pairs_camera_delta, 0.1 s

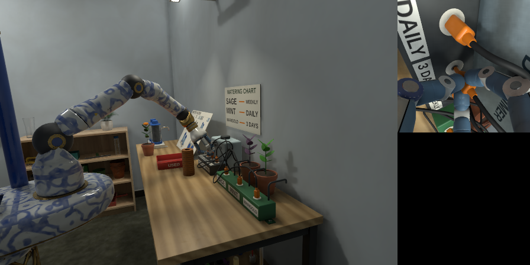R 62 105 1137, 59 81 -5, 75 -57 -32, 6, tips 0 -8 143, 12 3 145, -12 4 145. Base. Camera 384, -5 -98 -17

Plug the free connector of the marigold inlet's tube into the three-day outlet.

position x=+0 y=+5 z=+1 rotation rx=-0.1 ry=+0.0 rz=+0.0 grip=+8 thumb thumb_x=+0 thumb_y=+16 thumb_z=-10 index index_x=-28 index_y=-13 index_z=-20 middle middle_x=+28 middle_y=-14 middle_z=-21 | base forward=+0 left=+0 turn_left=+0.0
